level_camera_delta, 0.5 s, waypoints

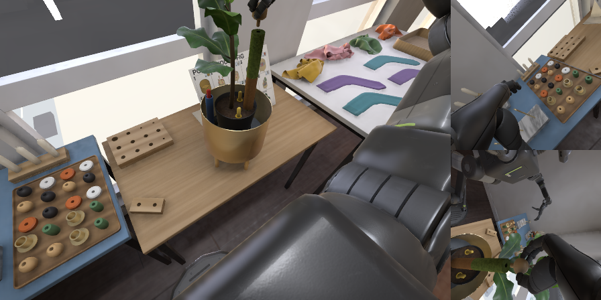R 77 132 477, -46 85 27, -57 -5 -82, 24, tips 15 26 124, 23 67 125, 6 64 126, -10 43 56, -22 42 51. L -543 341 -13, 0 100 0, 36 0 -93, 96, tips 15 31 112, 21 -124 112, 4 -125 113, -13 -125 110, -29 -121 89. Base. Head -36 52. Camera 680, 1 80 60, 100 -1 0

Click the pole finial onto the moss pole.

R501501499500500500484t501514497i499491498m500495498r500499500l501499500 L501500500t500500500i500500499m500500500l500500500 B500500500 E500500
